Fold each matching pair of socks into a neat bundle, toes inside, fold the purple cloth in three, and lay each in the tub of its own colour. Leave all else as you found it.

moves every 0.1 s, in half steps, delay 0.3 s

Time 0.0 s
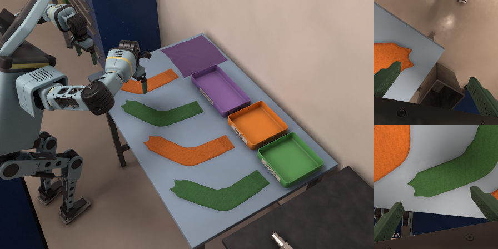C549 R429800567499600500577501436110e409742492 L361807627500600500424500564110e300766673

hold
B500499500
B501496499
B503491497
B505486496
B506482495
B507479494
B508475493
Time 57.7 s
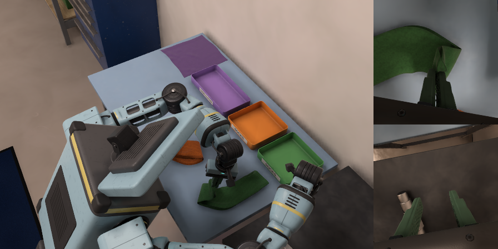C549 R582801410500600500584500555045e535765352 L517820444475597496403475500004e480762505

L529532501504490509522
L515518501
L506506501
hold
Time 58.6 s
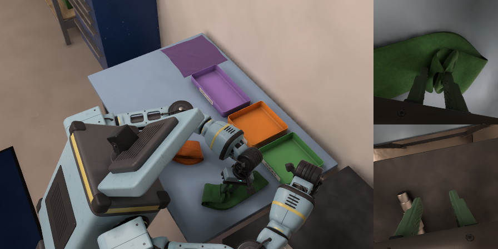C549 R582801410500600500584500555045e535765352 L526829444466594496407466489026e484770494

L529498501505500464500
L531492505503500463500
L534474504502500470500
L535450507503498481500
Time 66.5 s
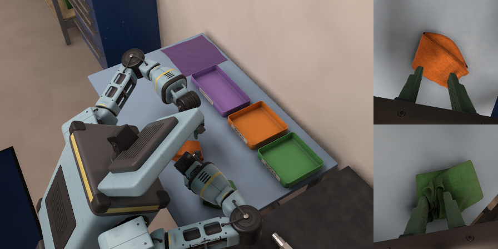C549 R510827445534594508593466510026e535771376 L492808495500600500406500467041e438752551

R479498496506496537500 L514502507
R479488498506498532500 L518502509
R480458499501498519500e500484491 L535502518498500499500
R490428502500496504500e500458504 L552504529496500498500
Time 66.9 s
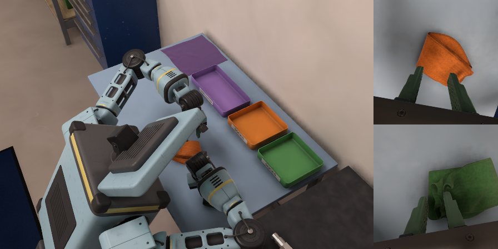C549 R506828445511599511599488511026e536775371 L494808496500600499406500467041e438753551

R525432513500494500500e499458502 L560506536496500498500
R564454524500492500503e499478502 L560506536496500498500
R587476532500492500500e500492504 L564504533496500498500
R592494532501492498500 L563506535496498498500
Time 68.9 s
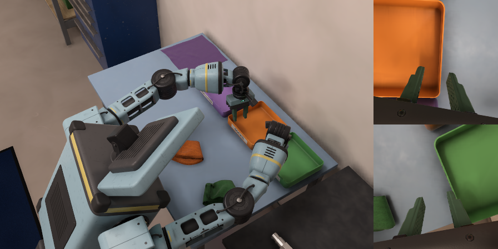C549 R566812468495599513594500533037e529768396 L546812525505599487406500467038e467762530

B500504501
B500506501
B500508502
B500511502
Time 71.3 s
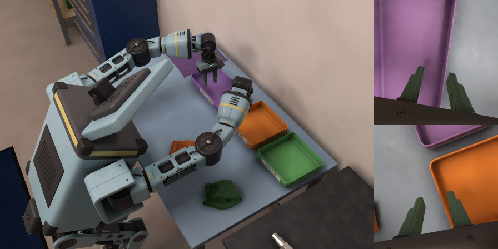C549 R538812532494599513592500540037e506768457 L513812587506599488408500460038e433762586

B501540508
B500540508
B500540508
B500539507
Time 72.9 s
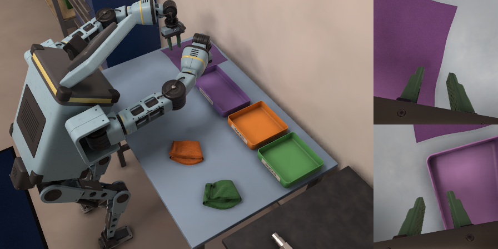C549 R499812601493599512588500548037e474768524 L470812654507599488412500452038e391762646

B501522504
B500520504
B500518504
B500516503
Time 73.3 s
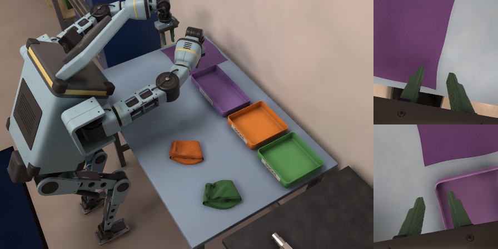C549 R493812611493599512587500549037e470768532 L463812664507599488413500451038e385762654

B500514502
B500511502
B500509502
B500507502
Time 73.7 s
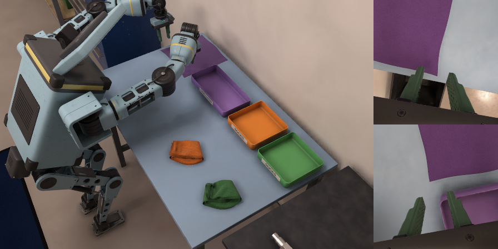C549 R488812620493599512587500550037e465768542 L457812672507599488413500450038e378762662

B500504501
hold
hold
R496528503 L501528498
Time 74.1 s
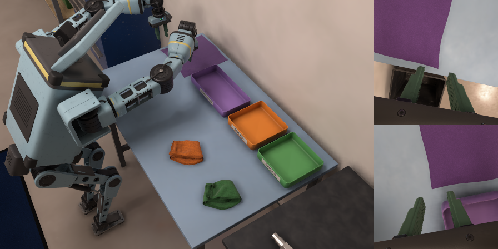C549 R485812623493599512586500551037e463768545 L455812675507599488414500450038e376762665

R491558509501502498500 L503556499501500498497
R490574511502502496500 L502572501502500496500
R494570508 L502570501502502496500
R495564504501500498500 L500564500
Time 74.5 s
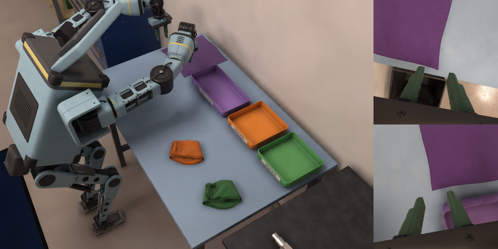C549 R485816623493599512586500550037e463769545 L455816675507599489414500450038e376763665

R496554503 L500552500
R500542500 L500540500
R500528500 L500530500
R500516500 L500516500
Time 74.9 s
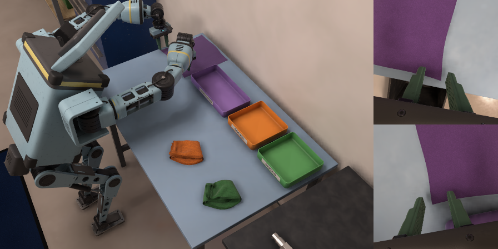C549 R483832625495599513587498550037e463779544 L455832675509599489413502450035e375772667

hold
R500506500500500500500
hold
hold
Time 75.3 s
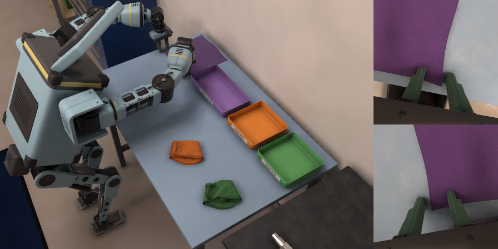C549 R483835625495599513587497550037e463781544 L455835675510599490413503450035e375773667

R504506502500500500490 L504508502499500502492
R507506504500500500481 L505508503499500502483
R511506506 L507508504
R509506505499500502491 L506508505499500502491
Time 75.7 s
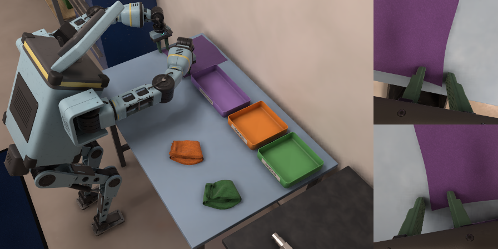C549 R483835625495599514587497550031e463781544 L456835675510599490413503450031e375774666

R509506505 L508508506
R507506504499500502495 L506508505499500502495
R509506505 L508508506
R509508505 L506508505
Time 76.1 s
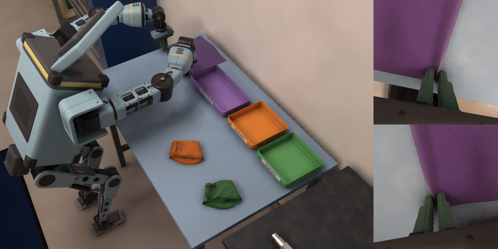C549 R485835626495599514587497550008e462781546 L457834676509599490413503450009e377774665

L505508503
hold
R504508500498500499490 L501508503500500500490
hold
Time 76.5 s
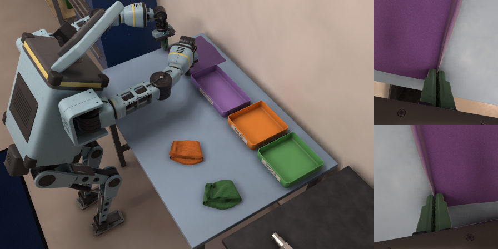C549 R486835627495599514587498550002e461781548 L459834677509599489413503450003e379774663

hold
R485492490e517492475 L482494491
R465478480498500499500e530486459 L464482479501500503500
R445474467496500498500e534486448 L442478468503500504500
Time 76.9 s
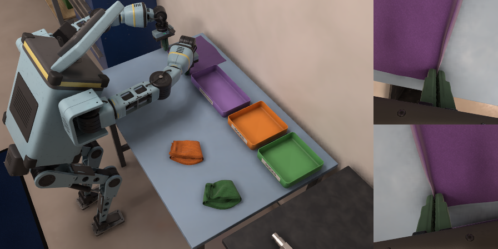C549 R486835627495599513587497550002e460781548 L459834677509599490413503450003e379774662

R431480459496500500500 L429482459
R422490455496500500500 L422492455503500504500
R418498453496500500500 L420496454503500504500e430476536
R419502451494500499500 L417500452503500504500
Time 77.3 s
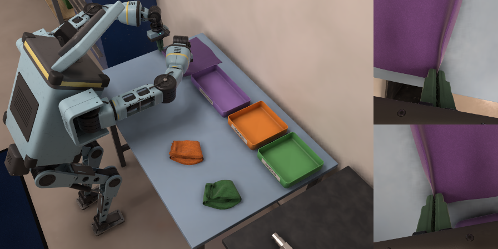C549 R476831621497599511587497550002e467778538 L448831670508599492413503451003e366770673

R418502453 L417500452503498504500
R417502452495500502500e509502478 L417500452502498505500
R417502452493500501500e507498483 L419500451502500505500
R418502453494500499500e503494495 L419500451503500506500
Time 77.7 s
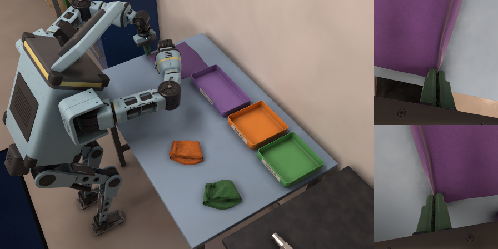C549 R458831610498600508587497550002e471779530 L430831660506600495413503450003e351766680

R418502453494500499500 L418498453504500505500
R420500454 L418500453503500504500
R422500455496500500500 L422500455503500504500e459492506
R431502459496500500500 L431500459503500504500e469492504
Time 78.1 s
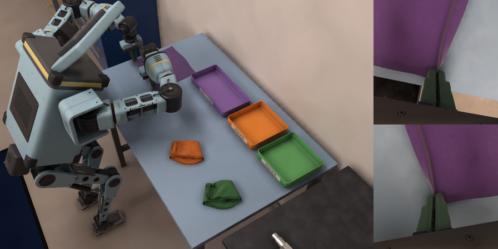C549 R442832601499600505587499550002e472779527 L414831651503600497413501450003e343765682

R441502467496500500500 L442500465503500504500e476498503
R453502473496500500500 L453500473e481500501
R465500480 L467500481500500504500e487500502
R495480497494500508500e497500505 L496484498494500511500e508490497
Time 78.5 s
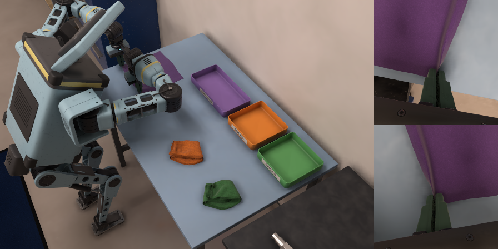C549 R425832591500600502587499550002e471779529 L397831641501600500413501450003e333764684

R524462515489500517500e502492496 L524464515491500518500
R545456526485500524500e504486493 L547458527488500523500
R556460531486500527500 L558464532487500525500
R563480535487500525500 L561482534484500526500
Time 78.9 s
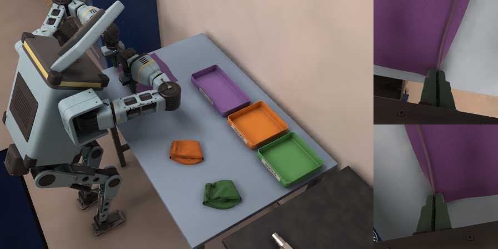C549 R423827590494600496587507549002e471778530 L395827640494600497414493450003e334762684

R566504537485500524500 L563502535484500526500
R561526534485500524500 L558524535485500524500
R554540530486500522500 L553538532488500523500
R542544524488500519500 L541540526490500520500
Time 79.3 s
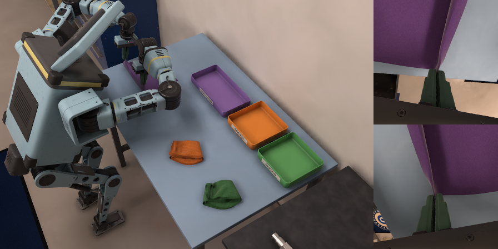C549 R434822596477596487584526548002e471778530 L406822646477596487417473452003e345760681

R531536518492500516523 L531532518492500516523
R518522509495500509500 L519520512
R505508503 L506508505499500502500
hold
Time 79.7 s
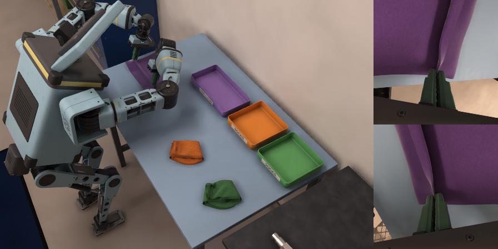C549 R446831603460589477577546544013e466785538 L418830653460589477423454456005e364768674

L498500499
hold
hold
hold
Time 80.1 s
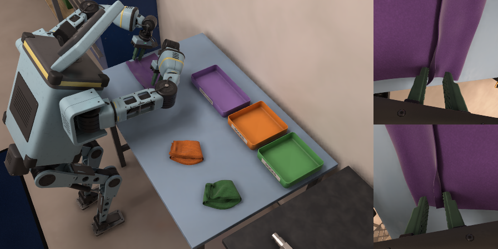C549 R446832603459588477576547544025e466785539 L418831653459588476423453456026e365769673

R507500504507500486500 L507500504508500489500
R514500507516500474500 L514500507515500476500
R516498508517500471500e515478481 L515498510516500470500
R515500510517500471500e514476482 L515500510516500470500e468480515
R515498510517500471500 L515500510517500473500
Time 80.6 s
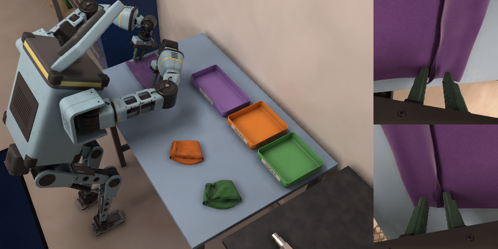C549 R448832604465592480580540546025e466784538 L420831654465591480421459454026e364769674

R518496509517500471500 L516496508517500473500
R519494512516500474500 L518494509517500473500
R524486515511500479500 L524488515513500475500
R535462518506500488500 L536466521507500486500
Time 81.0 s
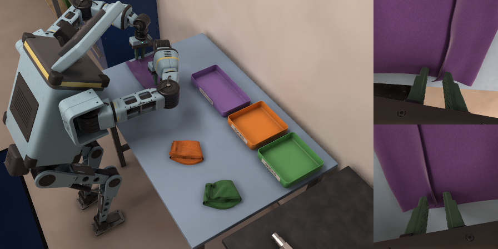C549 R451832606490599494586512549025e470779533 L423831656488599494414487451026e355764678

R547438522502500496507 L547442527503500495507
R556438522 L551440529
R556450522500500500509 L549452532500500500512
R551462520 L545462530
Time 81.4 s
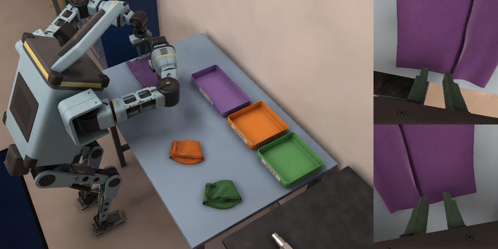C549 R457826610500600500587500550025e470776533 L429826660500600500413500450026e354762678

R544472516 L536472526
R526486507 L520486513
R508496502 L507496504
hold
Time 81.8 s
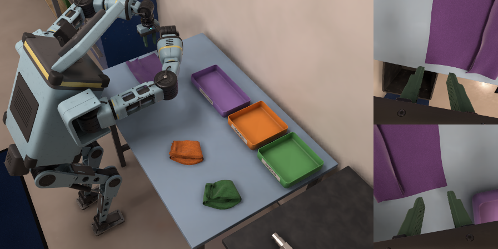C549 R470815614499600500587501550038e467769538 L441815667500600500413500450038e363759673

hold
hold
hold
R499526502e500506504 L501526498499500502500
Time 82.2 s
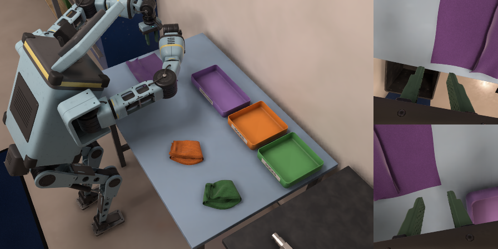C549 R471814615500600500587500550038e467769538 L441814667500600500413500450038e364759672

R495554504499500502497e499520506 L502552496498500504497
R495566506498500504500 L505564496
R495566504498500504500 L505564496499500502500
R496558503 L502556496499500502500
R497548501 L500546500
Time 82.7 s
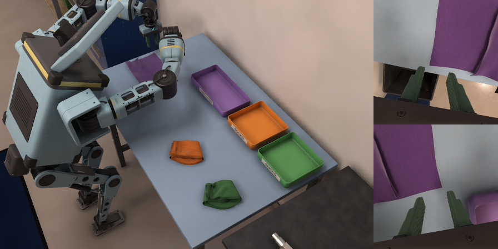C549 R471822615499600499587501550035e467773539 L442822667499600499413499450035e366763672

R500536500 L500534500e505508498
R500528500 L500526500
R500514500 L500514500
hold
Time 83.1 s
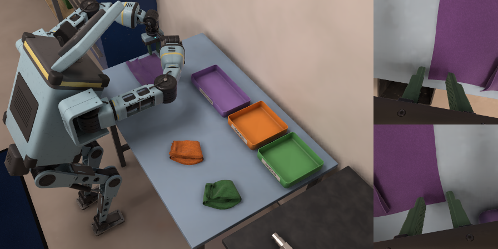C549 R470834616498600499587503550035e466779540 L442833666498600499413497450035e367767672

R500506500
hold
R500506500500500500492 L498506499500500500492
R496506498 L496506498
R493506496500500500487 L495506497500500500491
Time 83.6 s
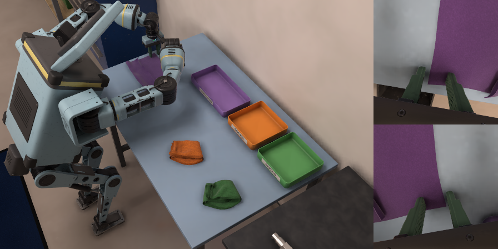C549 R470836616498600499587503550035e466780540 L442835666498600499413498450035e367768672

R494506495 L493506496
R494506495500500500491 L492506498500500500491
R491506495 L491506495
R493506496500500500495 L491506495500500500495
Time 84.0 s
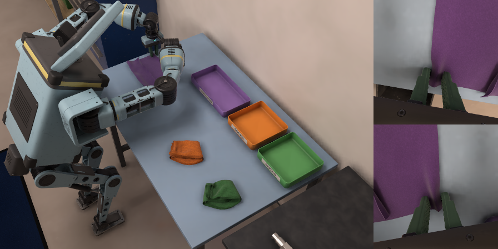C549 R469836615498600499587503550018e467780539 L441835665498600499413498450018e366767672

R491506495 L491506495
R492506494 L491506495
hold
L496506500
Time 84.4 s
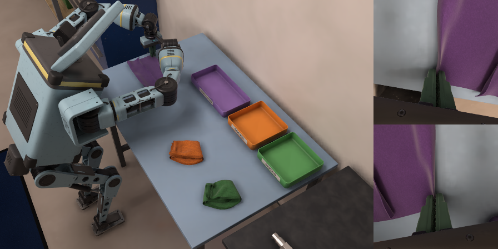C549 R468836615498600499587502550002e467780538 L440835665498600499413498450003e365767673

R500506500499500502490 L497506501499500502490
hold
hold
R490484493504500493500 L489484494504500493500
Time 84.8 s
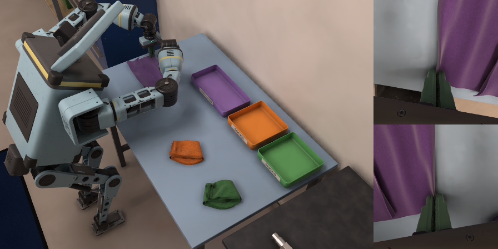C549 R467836614498600499587502550002e467780537 L439835664498600499413498450003e364767674

R480460487508500484500e516470474 L479462489509500487500
R471442483511500479500e517458468 L471446483513500480500
R462442478513500480500 L460446477511500479500
R453454473513500480500 L453456473511500479500
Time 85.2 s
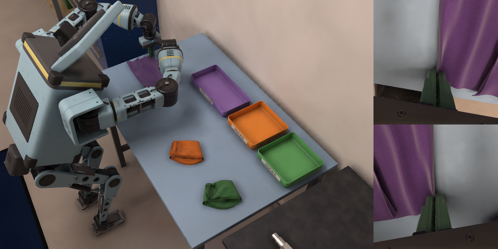C549 R465833613501600501587499550002e469777535 L438833663502600501413502450003e360764676

R446470470511500479500 L446472470511500479500
R441492467512500477500 L443494466514500478500
R441512467514500478500 L442512468514500478500
R446532470513500480500e498502504 L449528469511500479500
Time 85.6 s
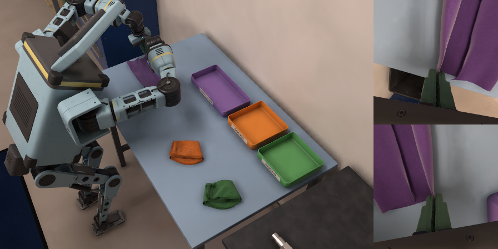C549 R456822608517598511585480549002e472771529 L428822658518598510415521452003e345759681

R455540474510500480500e496510512 L453538473509500482500
R463536481508500484500e494516515 L462536478510500485500e472518506
R472530485506500488523 L473528483509500487523e487514502
R484516492 L487514491
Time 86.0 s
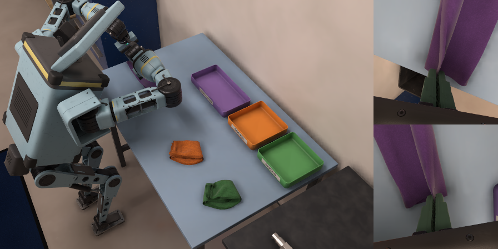C549 R444826601534592520580461546002e472772529 L416826651534592519420539454003e334762684

L495506497
hold
hold
hold
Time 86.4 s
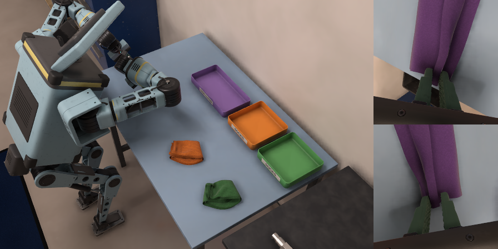C549 R439831598541588523577453544025e471774531 L411830648541588524423547456025e332764684

R495502497493500514500 L495500497491500513500
R489502492485500528500 L489500494484500526500
R489500492481500533500 L489500492482500531500
R489498492481500533500 L487500491481500533500
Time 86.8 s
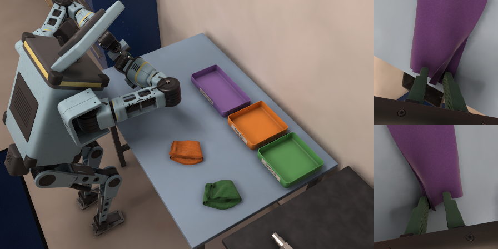C549 R439831598539589523577455545025e471774530 L411831648539589523423545456026e332764684

R486498493481500533500 L486498493482500531500
R487494491481500533506 L488494494483500529506
R491478491485500524500 L488480494484500526500e513482496
R497460492493500514518 L488464496490500520518
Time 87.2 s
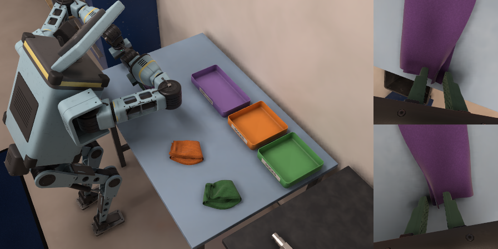C549 R436831596516598509585481549025e472777528 L408830647517598510415520451026e336762683

R508450497496500507500 L497452505495500509500
R517450502 L507452513
R514470503 L508470511
R506490501
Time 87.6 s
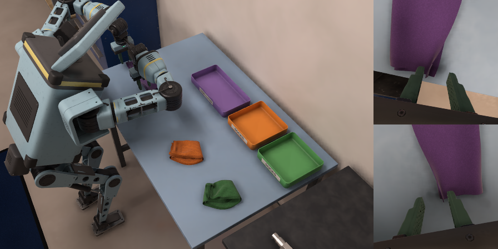C549 R435825594500600500587500550044e472775527 L406825646500600500413501450044e338758682

hold
L500500500
R501506503501500498500 L501504498
R502528510503502495500 L508526497502502496500
